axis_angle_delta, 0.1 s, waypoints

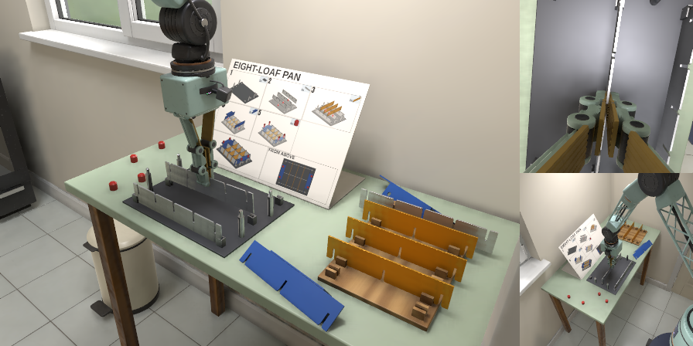R 694 -158 78, 0 -4 -100, -100 0 0, 2. Base. Camera 106 -791 542, 69 55 -47, 62 -78 -1

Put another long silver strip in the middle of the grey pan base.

position: 0.0 0.2 -0.8; rotation: -0.58 -0.79 -0.18 0.1; gripper: 0.0
base: 0.0 0.0 0.0
